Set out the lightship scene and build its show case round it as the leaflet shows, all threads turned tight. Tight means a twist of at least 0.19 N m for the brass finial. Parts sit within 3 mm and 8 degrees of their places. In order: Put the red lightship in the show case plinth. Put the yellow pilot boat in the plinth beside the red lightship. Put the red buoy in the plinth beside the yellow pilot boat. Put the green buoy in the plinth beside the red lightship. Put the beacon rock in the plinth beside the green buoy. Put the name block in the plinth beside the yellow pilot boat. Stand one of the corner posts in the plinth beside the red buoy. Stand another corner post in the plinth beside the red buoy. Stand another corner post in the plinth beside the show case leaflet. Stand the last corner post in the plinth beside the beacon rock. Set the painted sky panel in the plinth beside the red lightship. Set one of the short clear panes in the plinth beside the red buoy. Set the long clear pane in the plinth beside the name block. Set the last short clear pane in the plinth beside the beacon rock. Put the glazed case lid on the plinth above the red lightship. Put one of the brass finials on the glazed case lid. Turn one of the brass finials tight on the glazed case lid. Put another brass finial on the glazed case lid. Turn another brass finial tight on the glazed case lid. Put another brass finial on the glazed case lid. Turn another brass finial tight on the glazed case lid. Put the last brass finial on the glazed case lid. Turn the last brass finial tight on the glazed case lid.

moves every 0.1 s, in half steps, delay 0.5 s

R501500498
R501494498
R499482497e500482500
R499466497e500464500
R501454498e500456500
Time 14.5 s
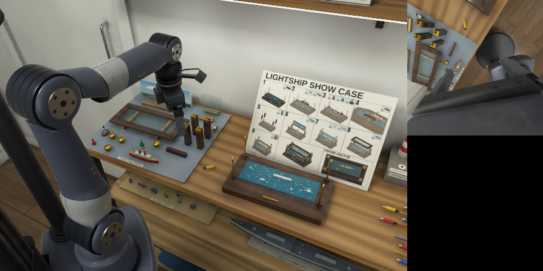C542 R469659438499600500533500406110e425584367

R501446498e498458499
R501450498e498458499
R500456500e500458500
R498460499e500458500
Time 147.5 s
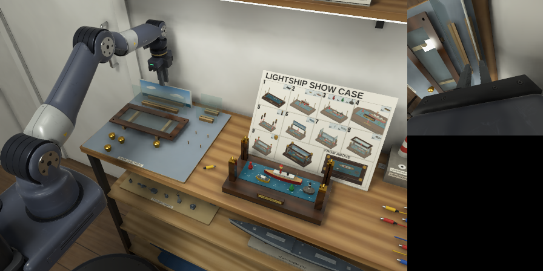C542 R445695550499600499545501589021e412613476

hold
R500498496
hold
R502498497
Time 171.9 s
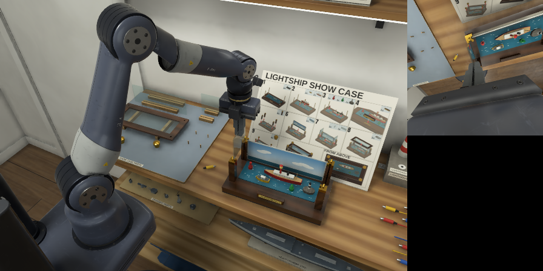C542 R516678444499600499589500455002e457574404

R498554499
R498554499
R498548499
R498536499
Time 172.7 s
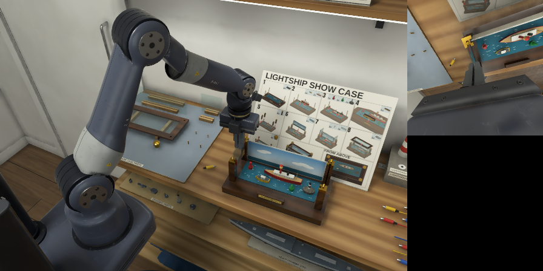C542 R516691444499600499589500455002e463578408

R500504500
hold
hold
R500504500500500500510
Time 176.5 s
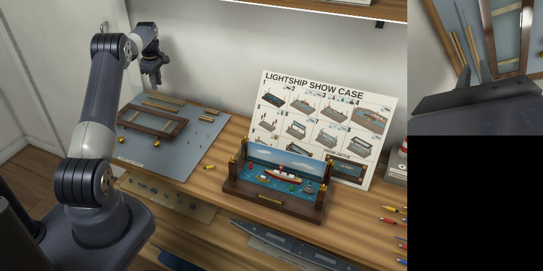C542 R439693540500600500456500410024e429611459

hold
hold
hold
R502498497
R503498495
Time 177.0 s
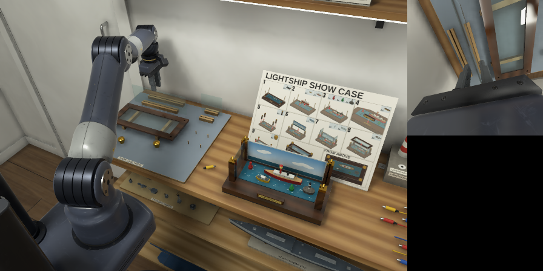C542 R438695541500600500454500411024e429613460

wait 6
R501510498
R501522498
R499530497
R499532497500498500500
R499530497
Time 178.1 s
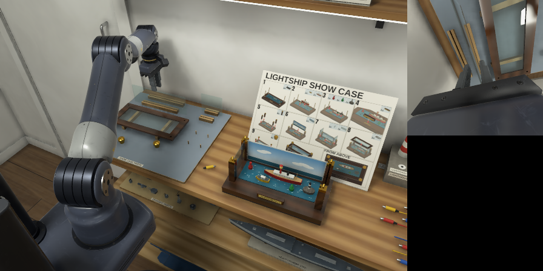C542 R438695541500600500454500411024e429613460

R501522498
R501512498
hold
hold
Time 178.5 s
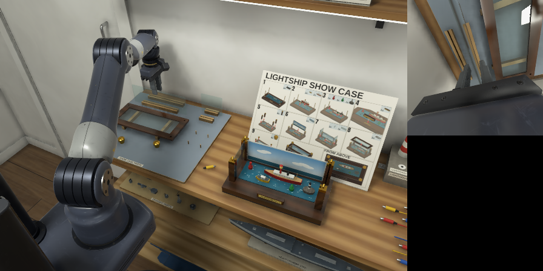C542 R438701541500600500454500411024e429615461

R500498496500500500477
hold
hold
hold
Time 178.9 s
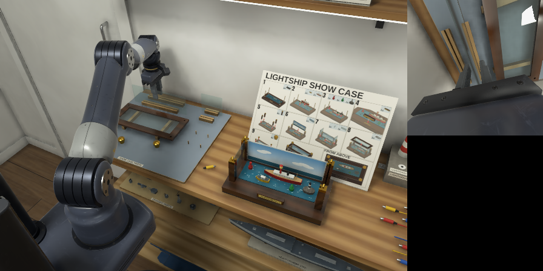C542 R438705541500600500455500411024e429617462

hold
hold
R501482498
R501468498
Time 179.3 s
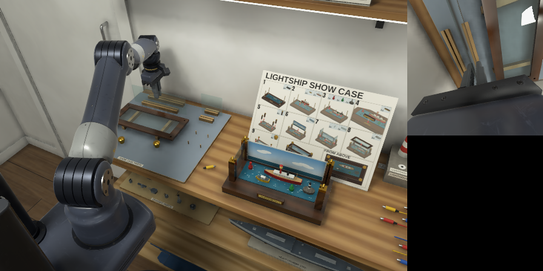C542 R438705541500600500455500411004e429617462

R501464498
R501466498
R502454497
R502438497
R506424490
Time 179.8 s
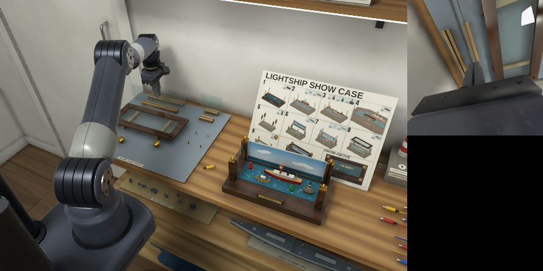C542 R438703541500600500455500411002e429617462

R515420478
R534436457
R549460438
R561476420
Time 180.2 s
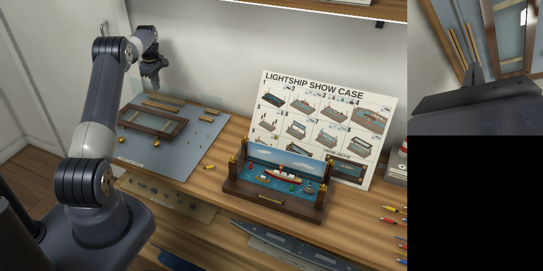C542 R438694541500600500455500411002e429613460

R569482410
R575484404
R576486403
R574488402
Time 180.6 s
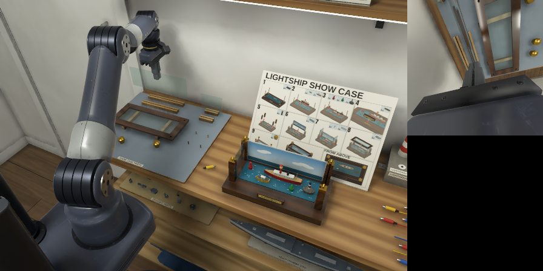C542 R443680535500600500455500411002e431604454

R574486402
R576486403
R575486404
R575486404
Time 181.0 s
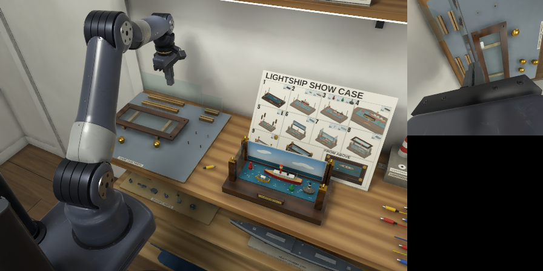C542 R459676516500600500455500411002e437589441

R575486404
R575486404497500501500
R573486403
R572488405
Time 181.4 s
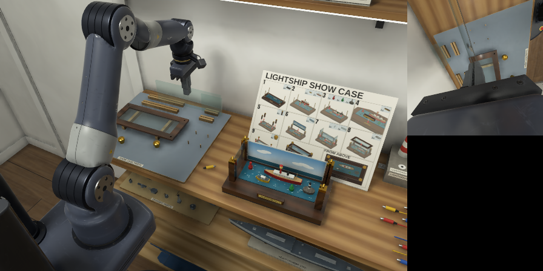C542 R474674498500600500455500411002e442579428

R575488404
R575486404
R573486403
R572488405
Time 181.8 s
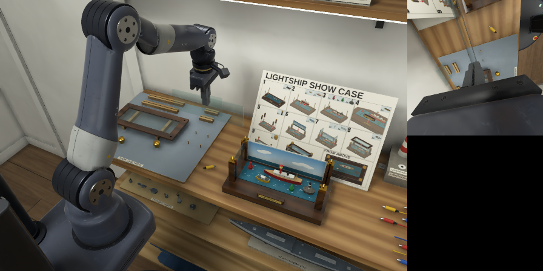C542 R493671474499600500455500411002e447574416

R574488406
R574486406
R574486406
R569488410
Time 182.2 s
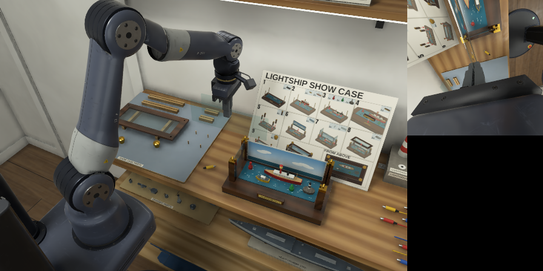C542 R509669454499600500455500411002e451572406

R560494422
R549506438
R535520455
R518528476
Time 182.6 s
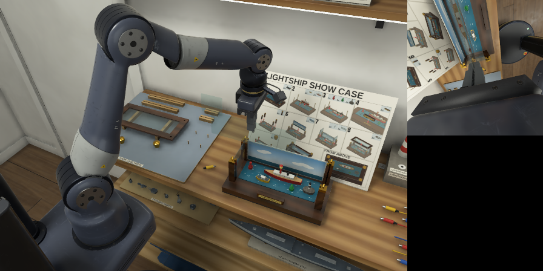C542 R526666433499600500455500411002e457572399

R505530491
R498518499
hold
R498500499
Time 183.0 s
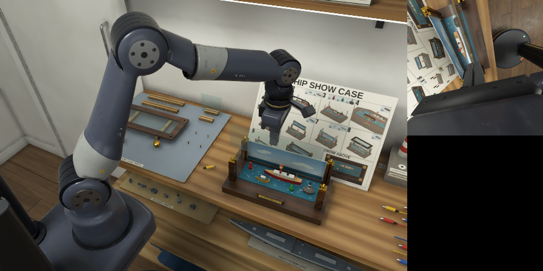C542 R539667418499600500455500411002e464575394

hold
hold
hold
R497498501
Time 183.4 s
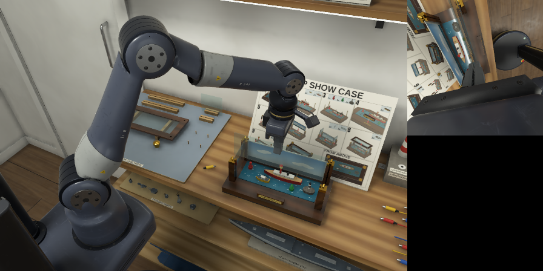C542 R540672416500600500455500411002e468577393

R496498502
hold
hold
hold
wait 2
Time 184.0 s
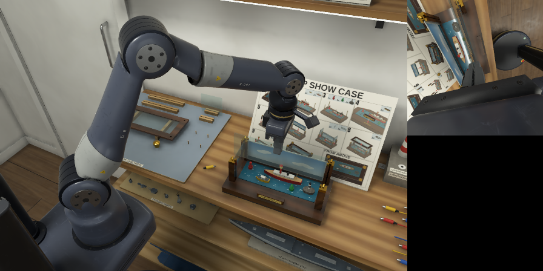C542 R540672416500600500455500411002e468577393

hold
R500508500
R501518498
R501524498
R500524500
R498522499
R498518499
R498514499
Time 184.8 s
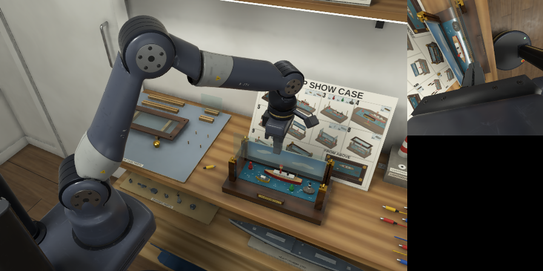C542 R540672416500600500455500411002e468577394

R498512499
R498508499
hold
hold
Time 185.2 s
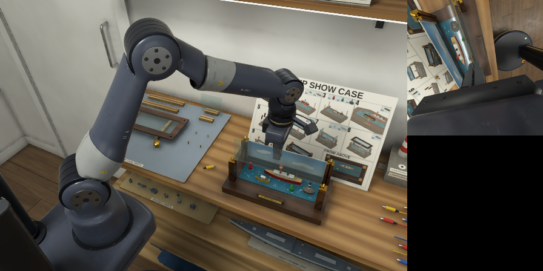C542 R540678416499600500455500411002e470578394

hold
R500514500
R500532500
R498548499
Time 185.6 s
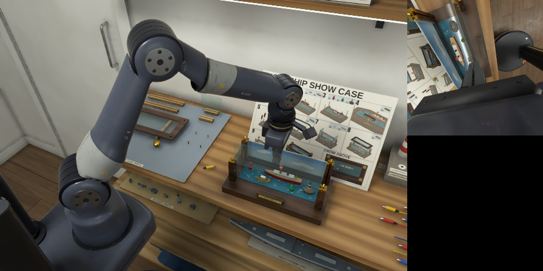C542 R540681416500600500455500411002e471579394

R498554499
R498554499
R497548501
R497536501
R500524500
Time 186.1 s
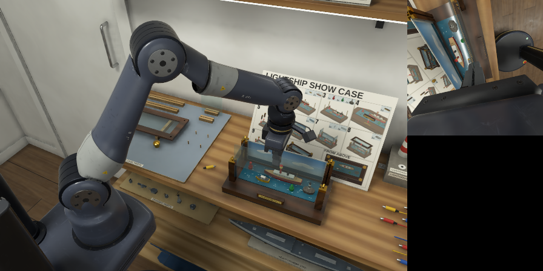C542 R540685416499600500455500411002e473581395

R498516499
R498514499
R498508499
hold
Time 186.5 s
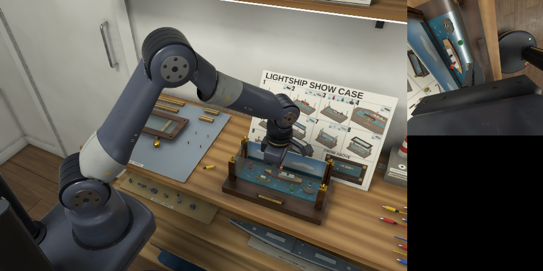C542 R540696416499600500455499411002e478585396

hold
R498504499499500502510
hold
hold
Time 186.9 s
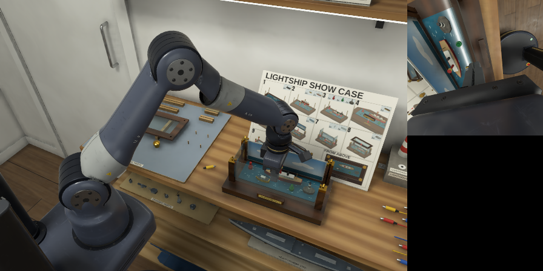C542 R540701416500600500455500411002e480587397

hold
R498488499
R500472500
R499448502
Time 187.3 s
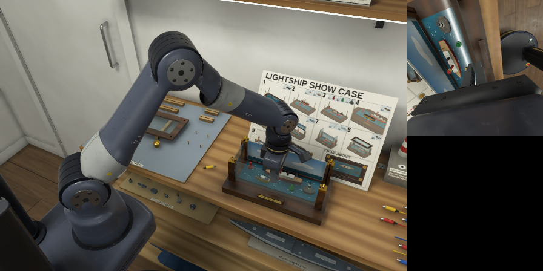C542 R540702416499600499455499411011e480587397

R496424502
R488418521
R477430549
R467456578503500499503
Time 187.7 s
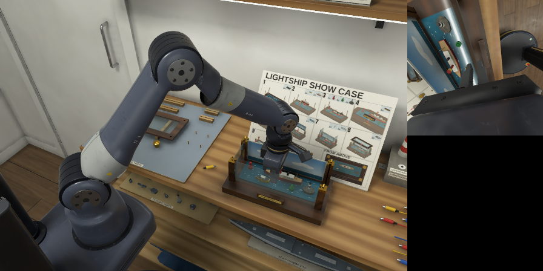C542 R540700416499600499455499411012e480587397

R461486597
R456508606500500500505
R454516610500500500500
R452516613
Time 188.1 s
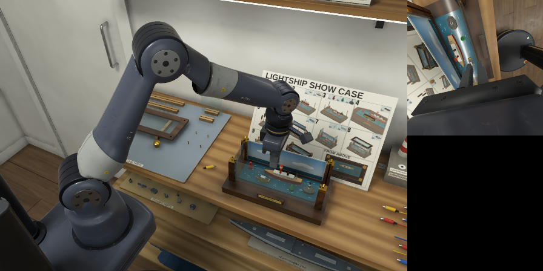C542 R539685420499600499455499411012e473581396

R452516613503500499500
R453516616503500499504
R452514613
R452514613503500499500
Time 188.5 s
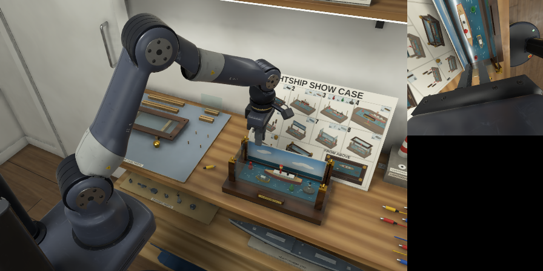C542 R530683441500600500455500411017e468580404

R453514611
R452516613503500499504
R454516614
R452516613
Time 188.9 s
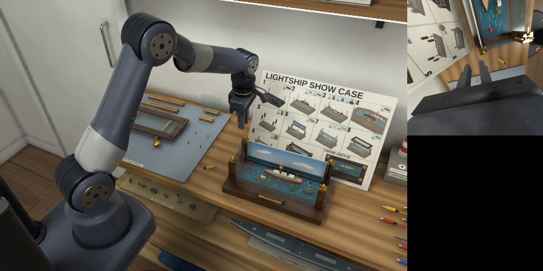C542 R519686467500600500455500411021e465583416

R453514611
R456512606503500499504
R460512595
R468510576
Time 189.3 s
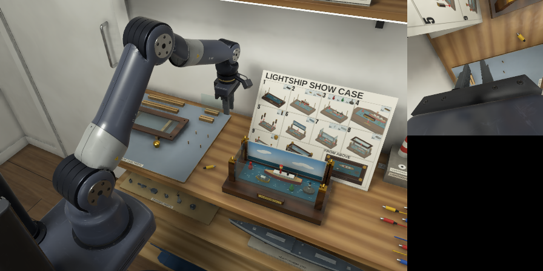C542 R508690492501600501455501411025e462591430

R478508552
R489502528
hold
R500498500
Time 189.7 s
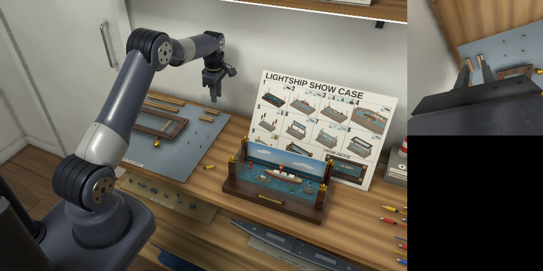C542 R498693516501600501455502411029e459603444

R499500497
hold
hold
hold
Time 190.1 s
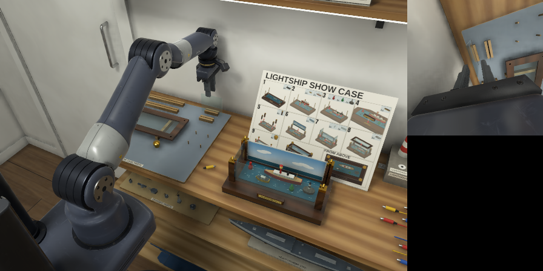C542 R494695526501600502455502411029e457613452

R502498497
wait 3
R499498497
hold
hold
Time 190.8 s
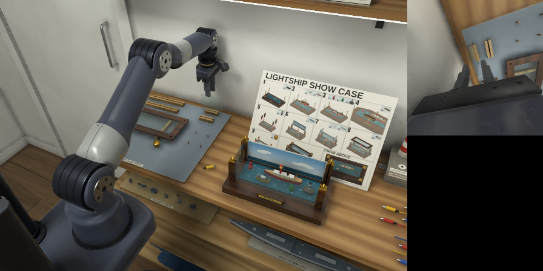C542 R494695526501600502455502411029e457614452

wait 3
R501508498
R500520500
R498526499
R498526499
R501522498
R501520498
hold
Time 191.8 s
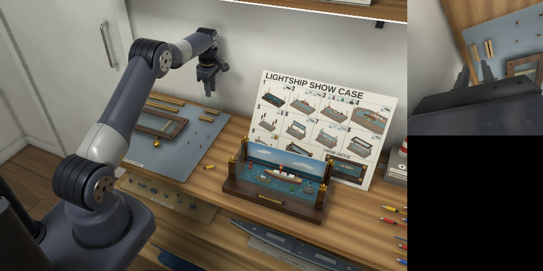C542 R494695526501600502455502411029e457614452

R499502497
hold
R499498497502500501471
hold
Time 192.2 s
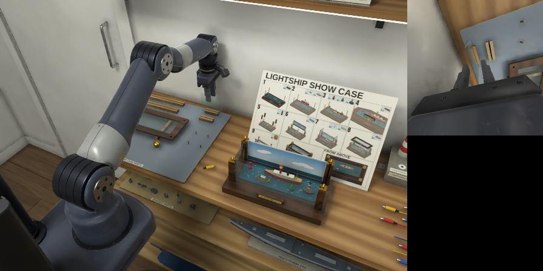C542 R494701526501600502455502411029e457616453

R501498498
hold
hold
hold
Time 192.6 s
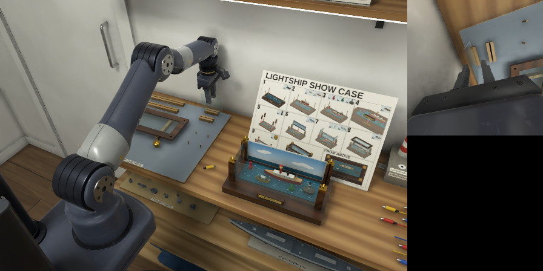C542 R494703526501600502455502411029e457617453

hold
hold
R499482497
R499468497
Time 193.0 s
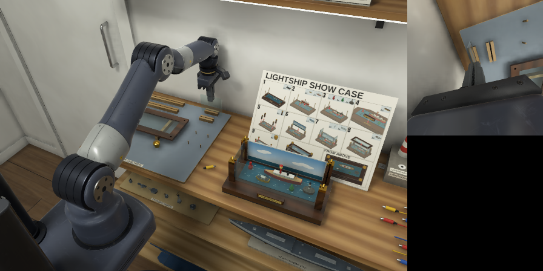C542 R494703526501600502455502411003e458617453

R499464497
R499466497
R501450498
R500432496
R503414490500502500500
R507404479500506500500
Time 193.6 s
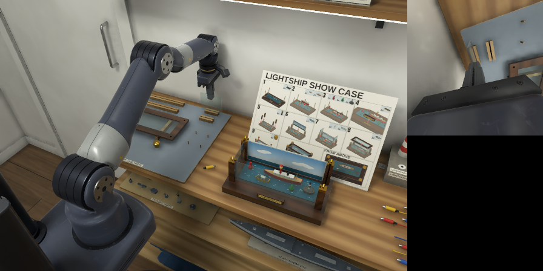C542 R494700526501600503455503411002e457615452

R519420451500514500500
R530446423499522502500
R542470402499530502500
R546486390499532502500
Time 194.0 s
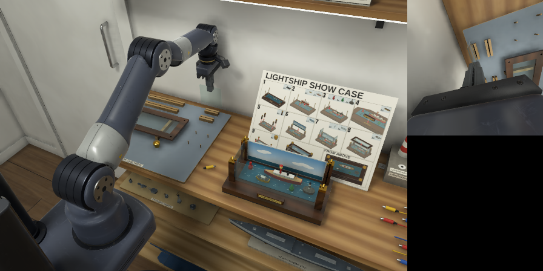C542 R494691526501600503455503411002e456611451

R548490382500534500500
R548490382500534500500
R548490382499534502500
R548492382497534501500
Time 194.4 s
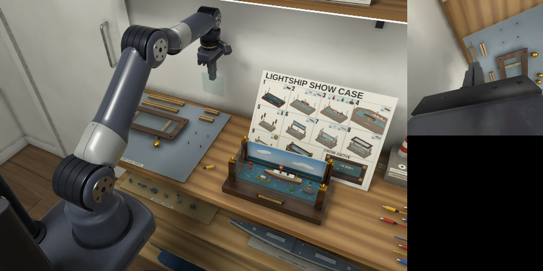C542 R498673516501600503446503416002e456599442

R546492381497534501500
R546490381500534500500
R547490384500534500500
R547490384497534501500
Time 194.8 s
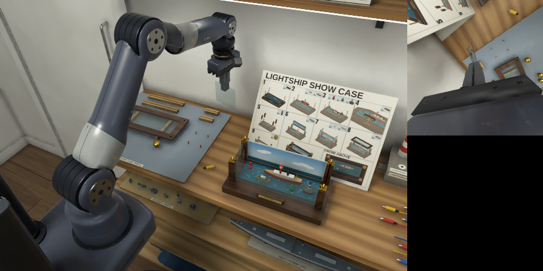C542 R507671495501600503429502430002e458586427

R547492384497536501500
R547492384500534500500
R547492384500534500500
R551490386497536501500
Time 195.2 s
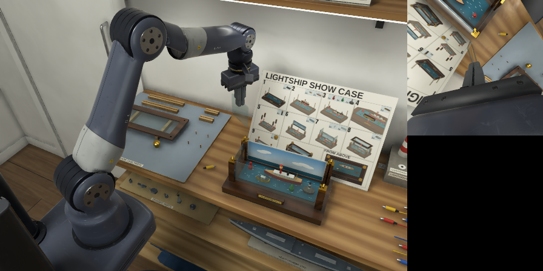C542 R520669467500600502411501454002e460579414

R563492393497538501500
R578492406498538499500
R595490430500542500500
R605490456499542502500
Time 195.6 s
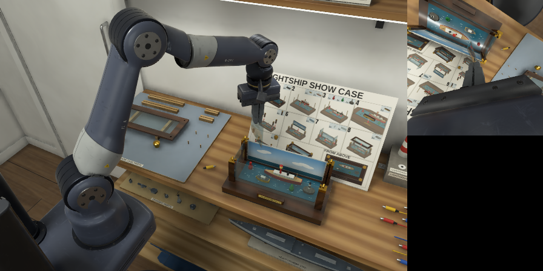C542 R531667442500600502402500479002e463576402

R608492476497538501500
R603496489498534499500
R584508494499528497500
R559522497499520497500
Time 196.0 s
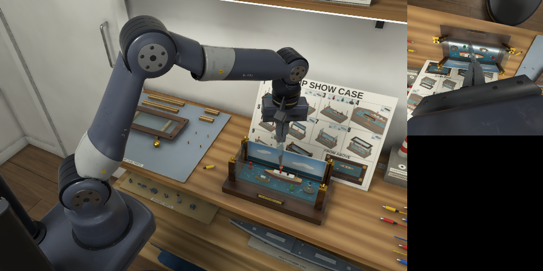C542 R545665419500600501400500507002e469578394

R531530499501510498500
R509530500
R499518502
R497504501
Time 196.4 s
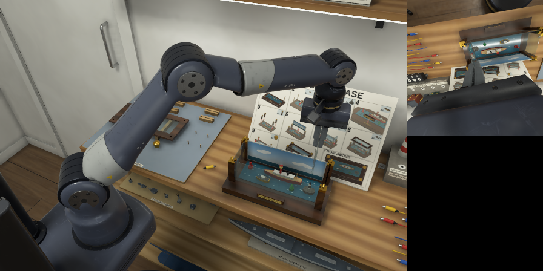C542 R569664412499600500407499536002e488594394

hold
hold
hold
hold
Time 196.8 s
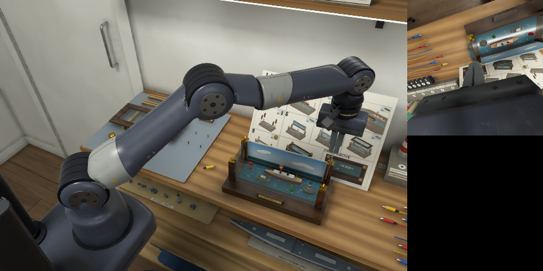C542 R577670412499600501411499545002e495604394

R496498500
R495498502
hold
hold
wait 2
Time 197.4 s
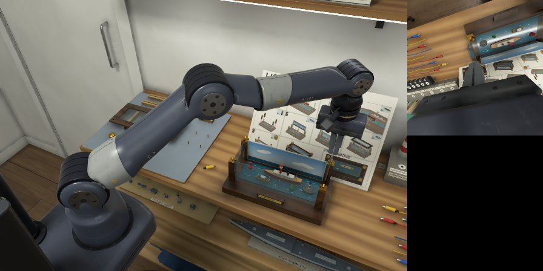C542 R577671412499600501411499545002e495604394

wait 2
R500506500
R500514500
R500520500
R498520499
R498518499
R498516499
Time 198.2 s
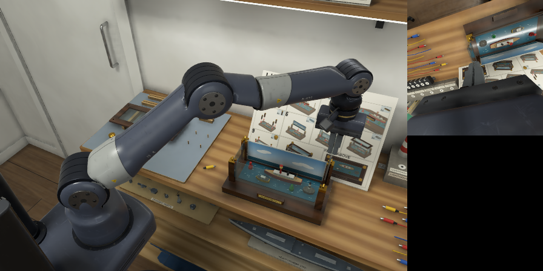C542 R577671413499600501411499545002e495604394

R498514499
R498510499
R498506499
hold
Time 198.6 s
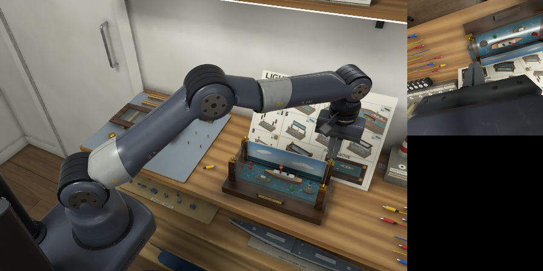C542 R577675413499600501411499545002e495605394

hold
hold
R496514500
R496532500
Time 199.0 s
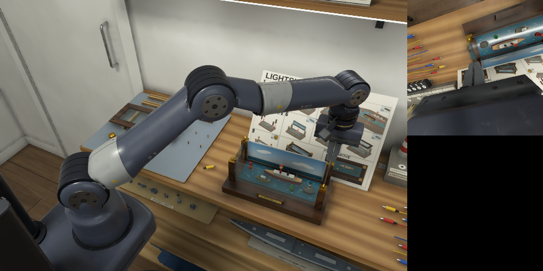C542 R577678413499600501411499545002e496606394

R498546499
R498552499
R498554499
R498548499
R497536501
